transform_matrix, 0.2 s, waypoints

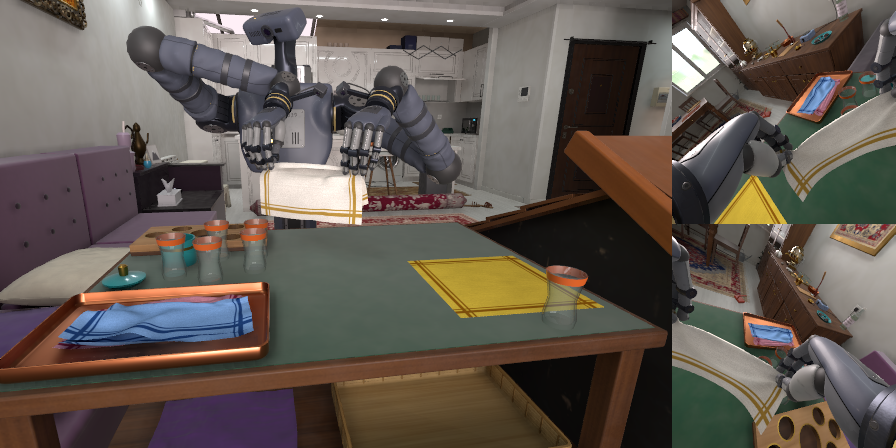R 478 20 205, 22 4 -98, 91 -36 19, 0, tips 16 46 122, 21 58 125, 4 54 124, -13 52 122, -27 54 109. L 546 191 204, 13 -18 -98, -91 36 -19, 0, tips 16 -45 122, 21 -58 126, 4 -54 123, -12 -51 122, -28 -53 109. Base. Camera 1284 166 286, -97 -1 -26, -1 100 0
right matrix: 0.346 0.912 0.218 0.478 0.931 -0.363 0.041 0.020 0.117 0.189 -0.975 0.205; gripper: 0.000; thumb: 0.016 0.046 0.122; index: 0.021 0.058 0.125; middle: 0.004 0.054 0.124; ring: -0.013 0.052 0.122; little: -0.027 0.054 0.109
left matrix: -0.389 -0.912 0.128 0.546 -0.914 0.364 -0.179 0.191 0.116 -0.187 -0.976 0.204; gripper: 0.000; thumb: 0.016 -0.045 0.122; index: 0.021 -0.058 0.126; middle: 0.004 -0.054 0.123; ring: -0.012 -0.051 0.122; little: -0.028 -0.053 0.109
base: 0.000 0.000 0.000

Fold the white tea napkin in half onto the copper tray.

right matrix: 0.347 0.912 0.217 0.477 0.931 -0.364 0.040 0.021 0.116 0.188 -0.975 0.205; thumb: 0.017 0.057 0.117; index: 0.020 0.047 0.121; middle: 0.004 0.052 0.123; little: -0.028 0.054 0.109
left matrix: -0.389 -0.912 0.128 0.545 -0.914 0.364 -0.180 0.192 0.118 -0.187 -0.975 0.203; thumb: 0.017 -0.059 0.116; index: 0.021 -0.045 0.121; middle: 0.004 -0.053 0.123
base: 0.000 0.000 0.001
